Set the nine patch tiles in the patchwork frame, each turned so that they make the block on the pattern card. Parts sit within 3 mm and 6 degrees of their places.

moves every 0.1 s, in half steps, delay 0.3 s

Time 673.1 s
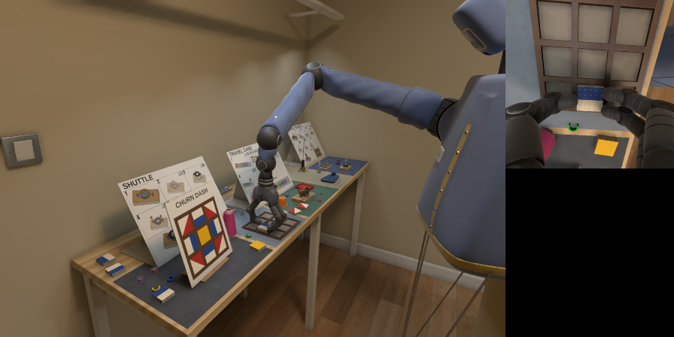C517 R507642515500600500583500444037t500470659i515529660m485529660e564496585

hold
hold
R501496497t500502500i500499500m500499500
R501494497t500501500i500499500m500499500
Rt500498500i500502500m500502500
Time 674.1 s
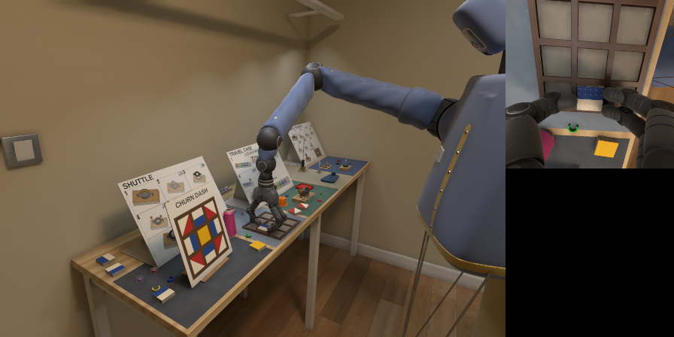C517 R507642514500600500583500444041t500468659i515531660m485531660e564496585

R500460491
R497440473500504500500e500466485
R490430450502508499500t500497501i500503501m500503501
R483444420502510499500
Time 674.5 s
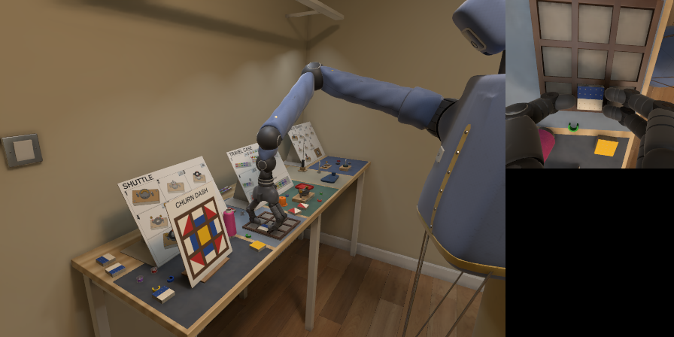C517 R507639514500600500583500444044t500466659i515533660m485533660e565493585

R479466400500514500500e453492436
R476492403500514500500e448508434
R477514416500510500500e451520441
R483532444500506500500
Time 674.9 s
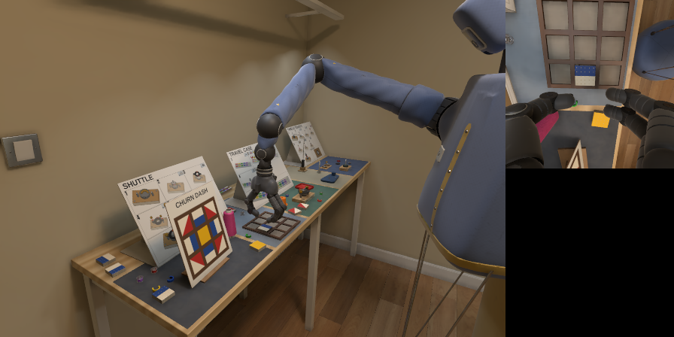C517 R504627501500600500579500438049t500464660i515535661m485535661e559487574

R491536465498504501500
R496532482498502501500
R499522494
R501510497
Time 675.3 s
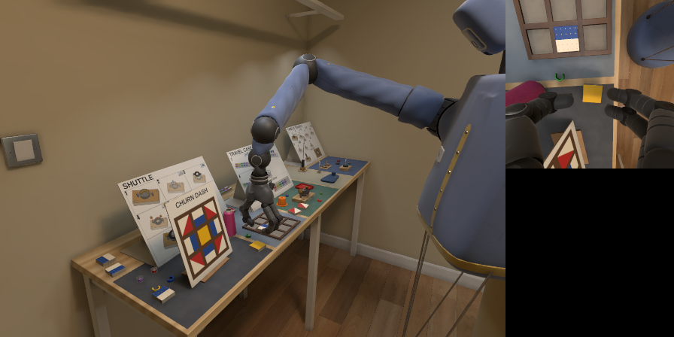C517 R499631486500600501574500433050t500463660i515535661m485535661e550492564

R501500497
R501498497
hold
hold
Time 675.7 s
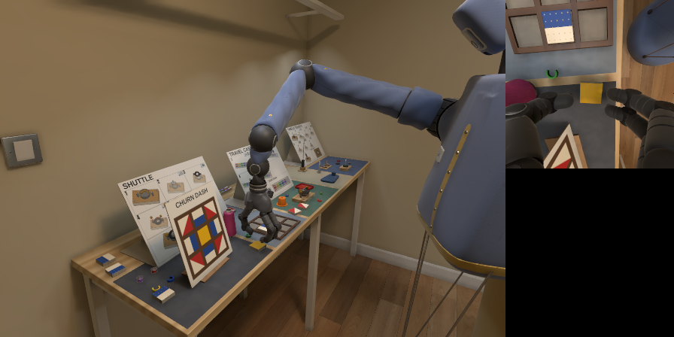C517 R499636484500600500574500432050t500463660i515535661m485535661e549494563

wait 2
R502506495
R501516493
R502522495
R501524497
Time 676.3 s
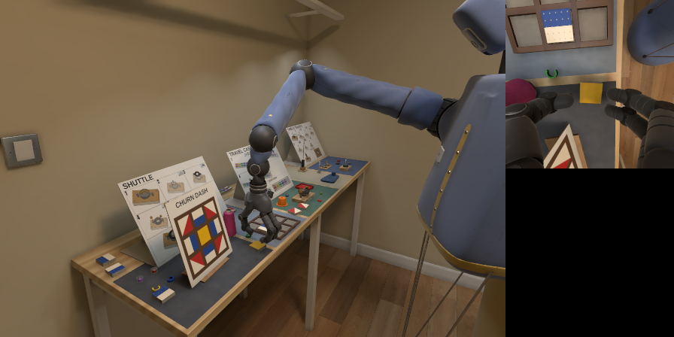C517 R499636484500600500574500432050t500463660i515535661m485535661e549495563

R501522497
R501516497t500504499i500496499m500496499e494512496
R503508497t500505499i500495499m500495499
R503502497
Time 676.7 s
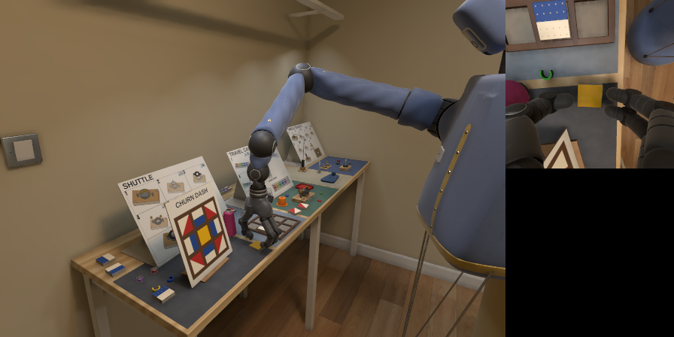C517 R499641484500600500574500432050t500463660i515535661m485535661e547499563

Rt500504500i500494500m500494500
Rt500505500i500495500m500495500
Rt500502499i500499499m500499499
Rt500504498i500499499m500499499
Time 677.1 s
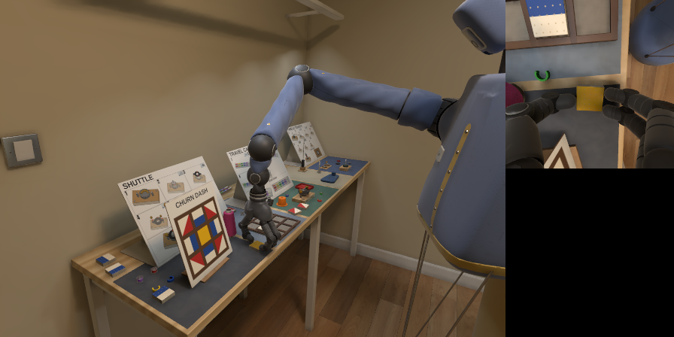C517 R499643483500600500574500432039t500468659i515530660m485530660e547499562

R502496499i500499499m500499499
R503480501i500498499m500498499
R506458504
R517436519500498500500
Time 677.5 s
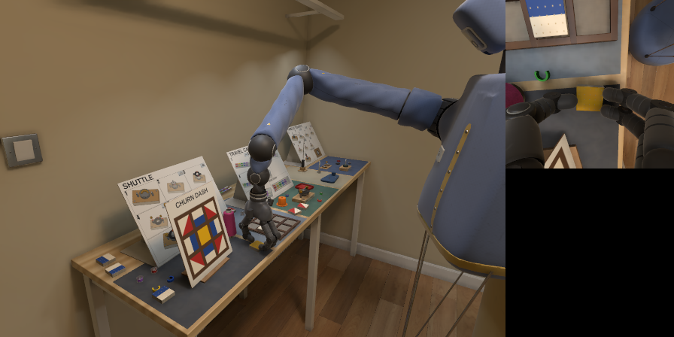C517 R499643483500600500574500432037t500470659i515529660m485529660e547499562

R528424542500496500500e546448543
R536428574500494500500e564446563
R540444598502492499500e573462579
R540474612502490499500e573484583
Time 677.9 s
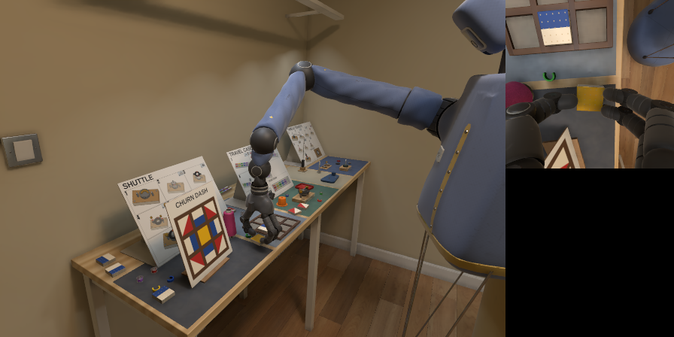C517 R501633487500600500574500433037t500470659i515529660m485529660e553490568

R536502609501488497500e565502576
R531524592499490498500e553516564
R527536574500492500500e542540560
R520542550e526564552
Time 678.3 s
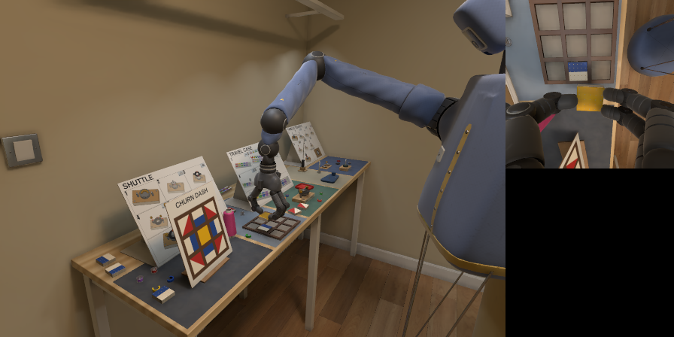C517 R510624509499600500579500439037t500470659i515529660m485529660e569485586

R512542532502498499500e511558534
R507534515
R503522503
R501510497
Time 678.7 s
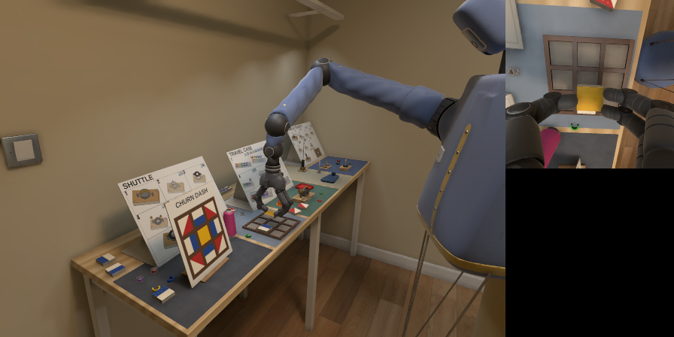C517 R514633524500600499582499443037t500470659i515529660m485529660e576495597

hold
hold
hold
hold
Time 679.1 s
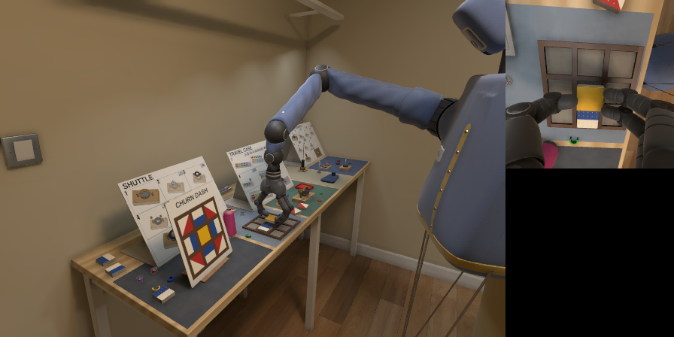C517 R515638526500600500582500443037t500470659i515529660m485529660e575498597

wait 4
R500500500500498500500
R498506501
R500510500
R500510500
R499510498
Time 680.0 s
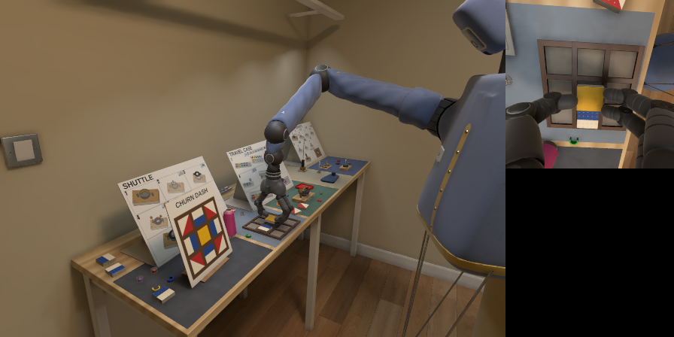C517 R515638526500600500583500444037t500470659i515529660m485529660e575498597

R501508497
R503506497
hold
R501500497
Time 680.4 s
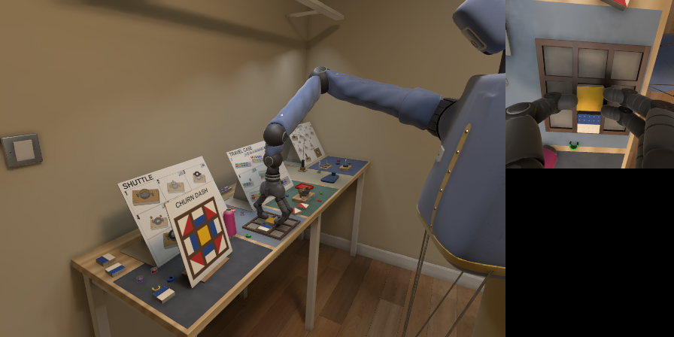C517 R514641526500600500583499444037t500470659i515529660m485529660e574500597

hold
hold
hold
R502496499t500502500i500499500m500499500
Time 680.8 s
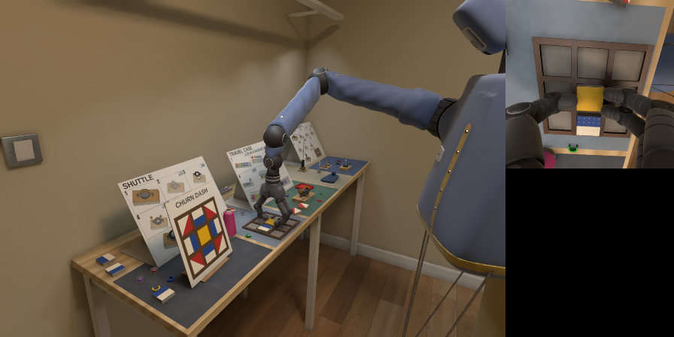C517 R514642526500600500583500444037t500470659i515529660m485529660e574501597

R502494499t500500499i500499500m500499500
Rt500498500i500502500m500502500
Rt500497500i500503500m500503500
Rt500496500
Ri500502500m500502500
R501494497
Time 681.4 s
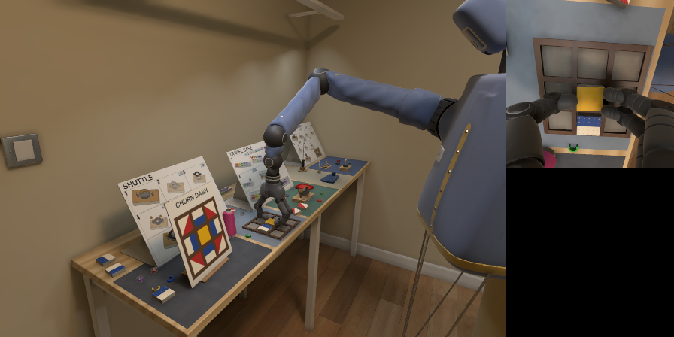C517 R514642526500600500583500444039t500469659i515530660m485530660e575500598

R504478498i500501500m500501500
R508460503501498502500
R521442521e537468518
R538430540500498500500t500498501i500503501m500503501e561458534
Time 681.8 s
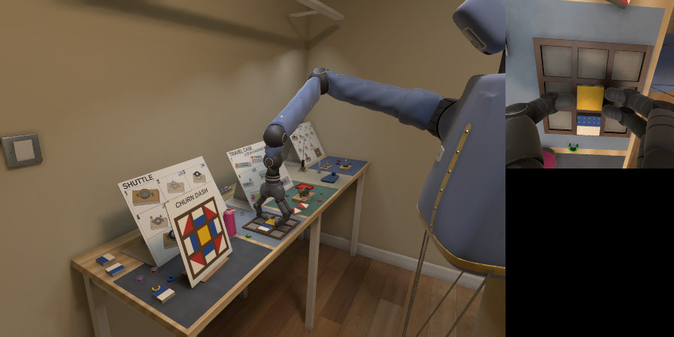C517 R515641526500600500583499444044t500466658i515532660m485532660e575499598

R558434564500496500500e588468553
R574450581502496499500t500498501i500502501m500502501e603482563
R581468591501496497500t500499501e615496569
R582484594501494497500e618510567
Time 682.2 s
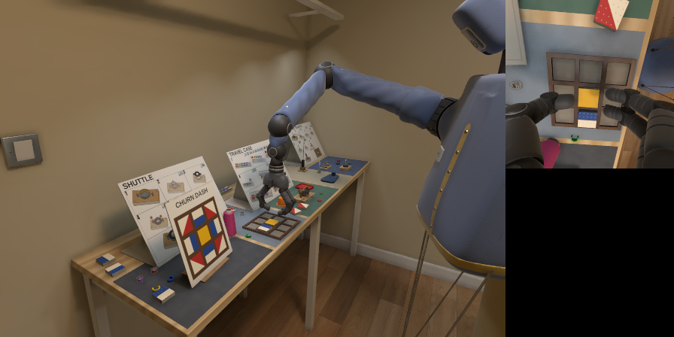C517 R520628533499600500584501445047t500465659i515534661m485534661e589491606

R581500591501494497500e613522561
R577510584502494499500
R566520573502496499500e601562553
R556528560e580566541
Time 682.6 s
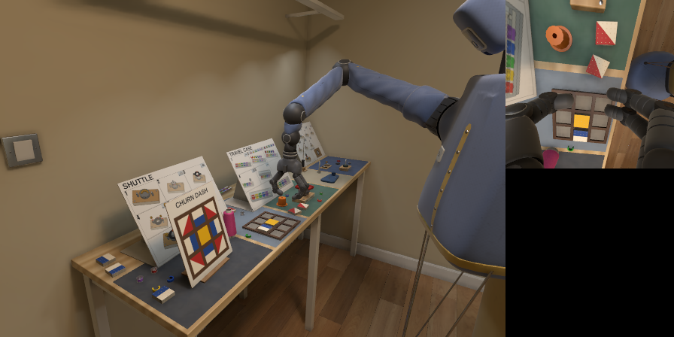C517 R538623554499600500586500449050t500463660i515535661m485535661e615492620

R539534542501498497500
R525536526
R512530512
R505522502e509528509
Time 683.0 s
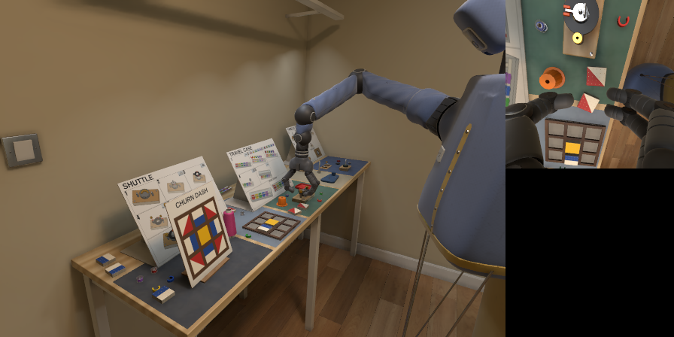C517 R552628569500600499587500451050t500463660i515535661m485535661e633504629

R504510498
hold
R501496497501500502500
hold
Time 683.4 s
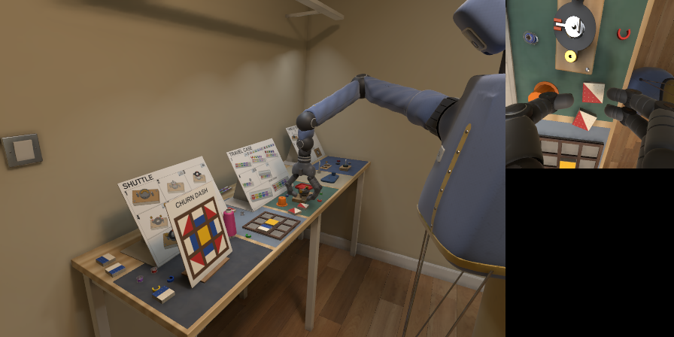C517 R554635572501600500588499452050t500463660i515535661m485535661e634508631

hold
hold
hold
hold
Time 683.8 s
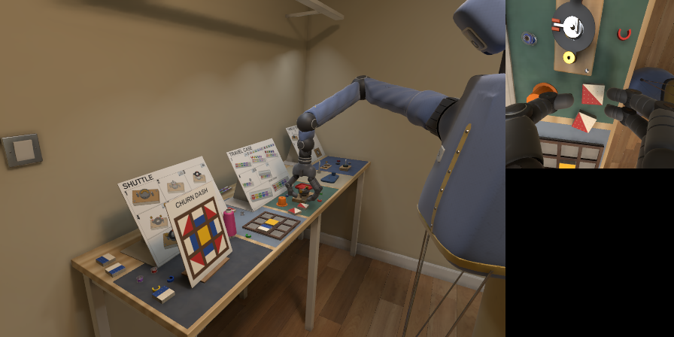C517 R554635572500600500588500452050t500463660i515535661m485535661e635508631

R504506489500502500500
R507516481
R505524487500502500500
R502526495e497528503
R503522497e502534505
R502516499t500504499i500496499m500496499e504530505
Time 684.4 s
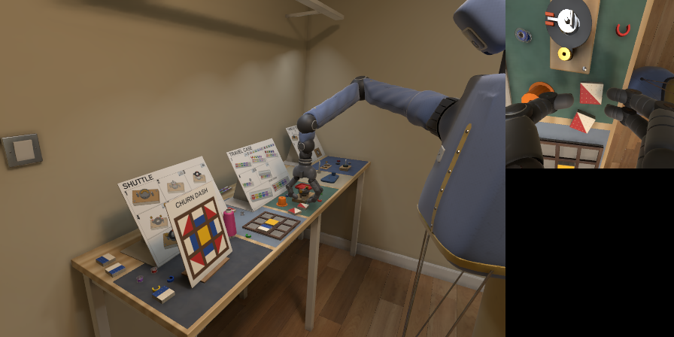C517 R555639570500600500587500451050t500463660i515535661m485535661e633510631

R502508499t500505499i500495499m500495499e506518504
R503502497t500504499e503510501
Rt500504499i500494499m500494499
Rt500505500i500495500m500494500
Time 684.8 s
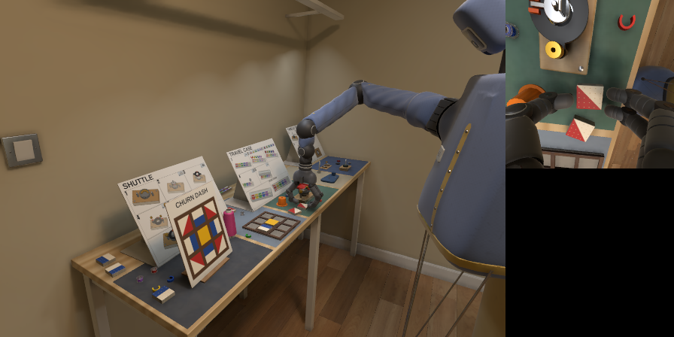C517 R555643570500600500587500450046t500465660i515534661m485534661e632515631

Rt500502499i500499499m500499499
Rt500504498i500499499m500499499
R501496497
R500478496500502500500i500498499m500498499
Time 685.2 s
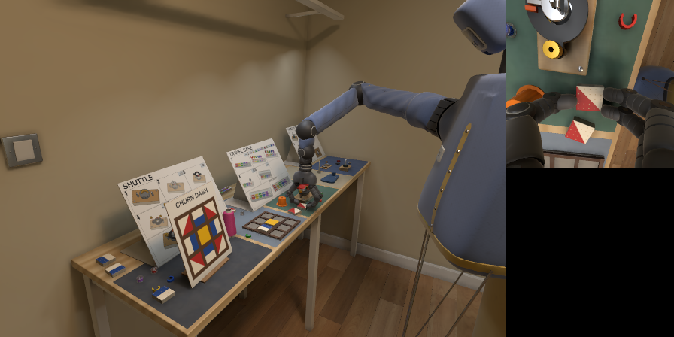C517 R555643570500600500587500450037t500469659i515528660m485529660e632515631

R498456490500506500500t500503499
R489436472500516500500
R481428454500528500500e472464486
R472432443502538499500
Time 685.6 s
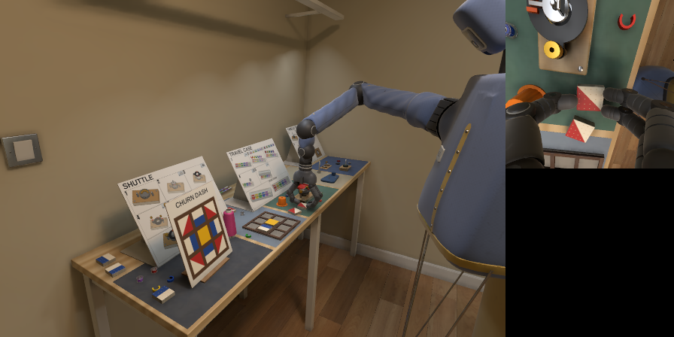C517 R555640570500600500586500449037t500470658i515529660m485529660e633514631

R467440438502546499500
R465456437499548498500
R464468435497548499500e440478474
R464478435498548501500e438478471
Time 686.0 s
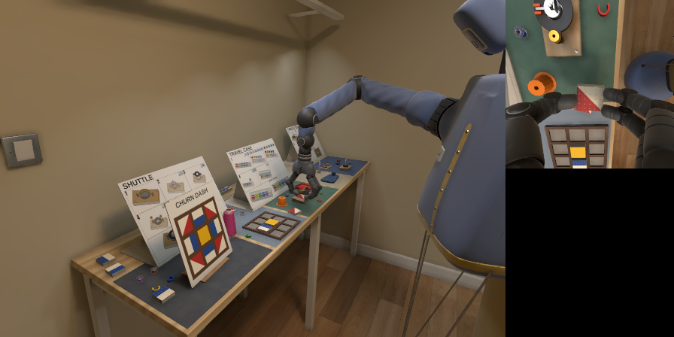C517 R549624558500600501568501427037t500470659i515529660m485529660e623505627

R462484436500548500500
R461490434500548500500
R463496433498548501500
R463500433498548501500
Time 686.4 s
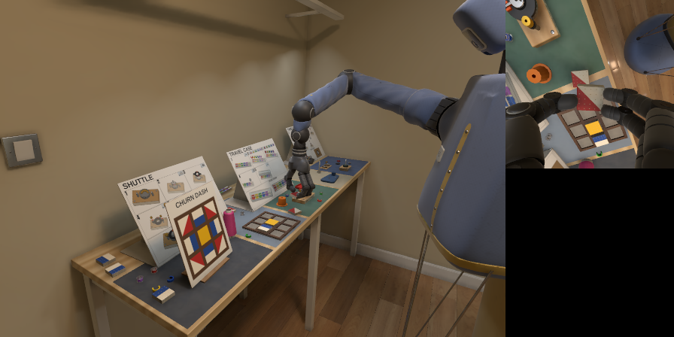C517 R540619544500600501537500407037t500470659i515529660m485529660e608500619

R464502435498548501500e436502461
R464508435500548500500e436504461
R466514434500548500500e436514461
R466522434498548501500e438524460
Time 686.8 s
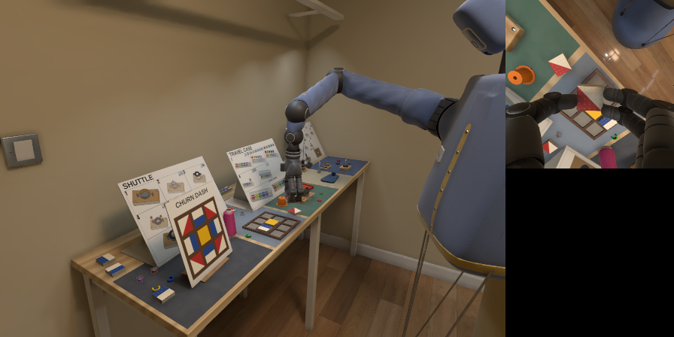C517 R533620531500600500504500400037t500470659i515529660m485529660e592499610

R466526439499544503500e443526462
R471534445499540503500e449530464
R474536452498534501500
R481540463498526501500
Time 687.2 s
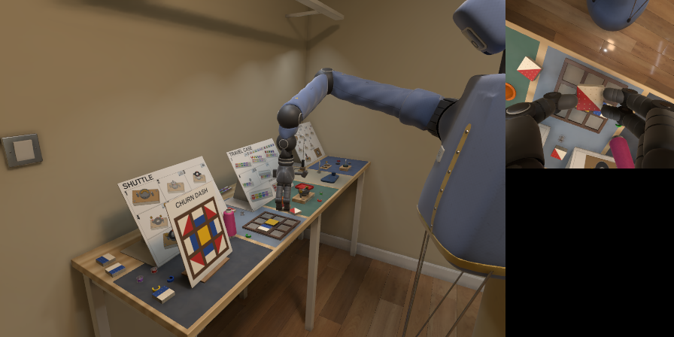C517 R525624517501600500468500405037t500470659i515529660m485529660e577502600

R487540471501520502500
R494532483501512502500
R499522492
R501510497
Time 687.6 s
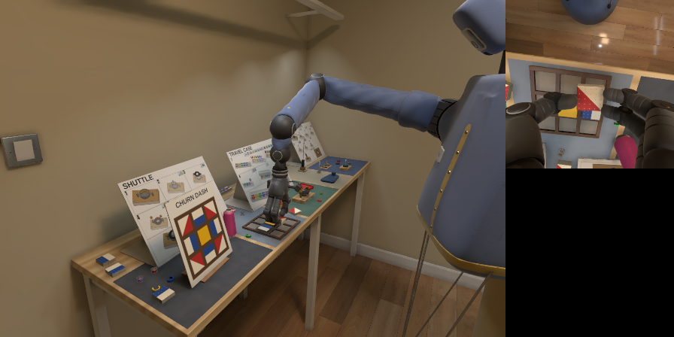C517 R519633508501600500446500416037t500470659i515529660m485529660e568509594

hold
hold
hold
hold
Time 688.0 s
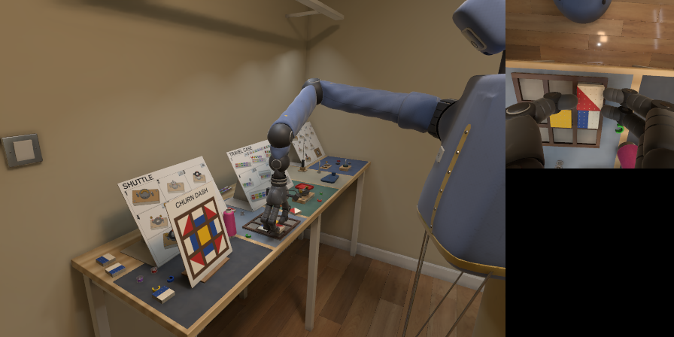C517 R518638506500600500443500418037t500470659i515529660m485529660e567512593

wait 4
R502502499
R503506501
R503510501
R502512499
R501512497e497508499
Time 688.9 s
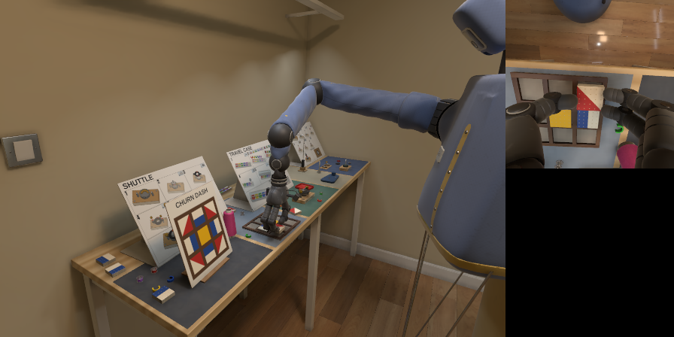C517 R518639507500600500443500418037t500470659i515529660m485529660e567513593

R501510497e497508499
R501506497e502504504
Re501506502
R502498499
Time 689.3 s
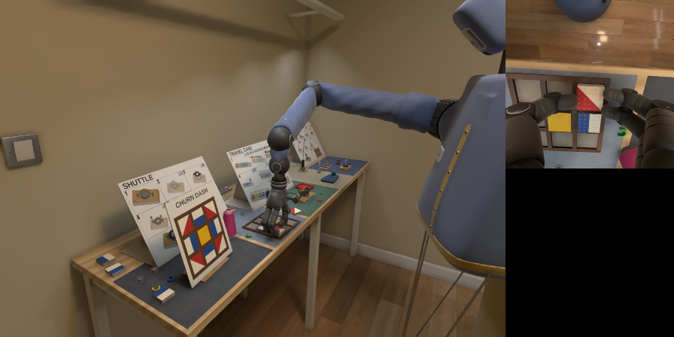C517 R518641507500600500443500418037t500470659i515529660m485529660e566514593

hold
hold
hold
R501496497t500502500i500499500m500499500
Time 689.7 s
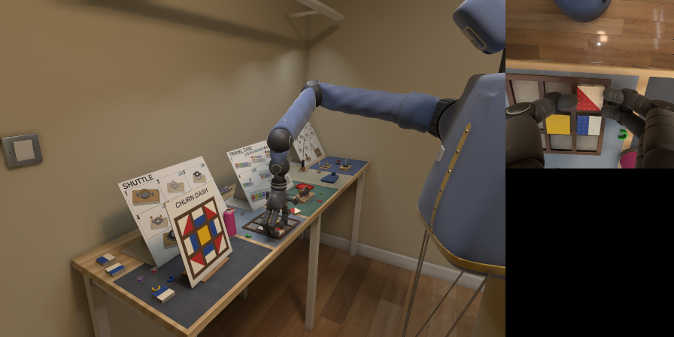C517 R519642507500600500443500418037t500470659i515529660m485529660e566514593

Rt500500499i500499500m500499500
R501496497t500498500i500502500m500502500
Rt500497500i500503500m500503500
Rt500496500
Ri500502500m500502500
R501494497
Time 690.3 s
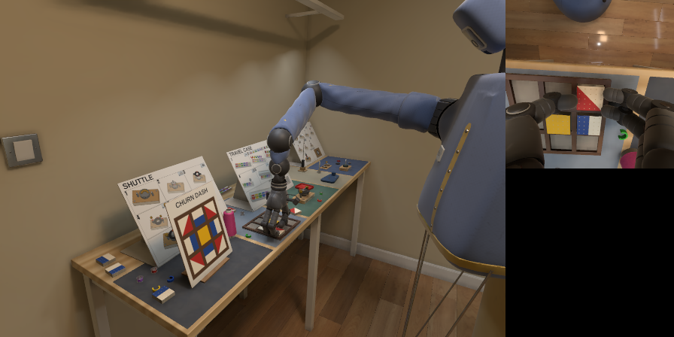C517 R518642507500600500443500418039t500469658i515530660m485530660e566514593

R500478500500502500500
R497460503500506500500
R488442517500516500500
R475432533500528500500t500498501i500503501m500503501e526458514
